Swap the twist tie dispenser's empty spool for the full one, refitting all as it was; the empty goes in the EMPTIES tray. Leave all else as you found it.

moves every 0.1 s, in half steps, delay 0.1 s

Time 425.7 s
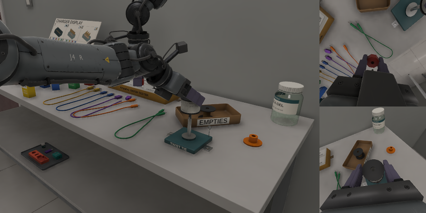C522 R523568424567558545556500417060e441519322 L481567454500600500493500400033e488485525

R500524498
R500528500
R500542500
R500556500
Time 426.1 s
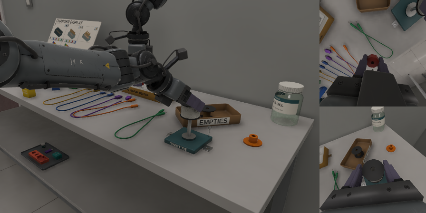C522 R524573423567558545556500417060e441520323 L481567454500600500493500400033e488485525

R500560500
R500556500
R500540498
R500524500
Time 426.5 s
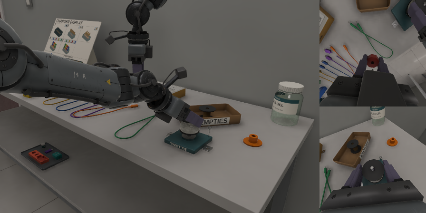C522 R524585423567558545556500417060e441521328 L481567454500600500493500400033e488485525

hold
R500502500
hold
hold
R500504500500500500515
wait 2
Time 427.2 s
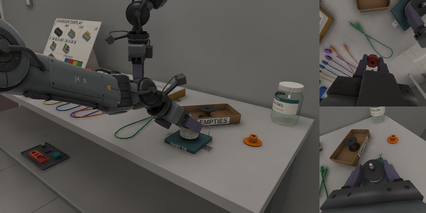C522 R524588423568558546556500417060e441522329 L481567454500600500493500400033e488485525

hold
hold
R500498500
R498490498e491502495
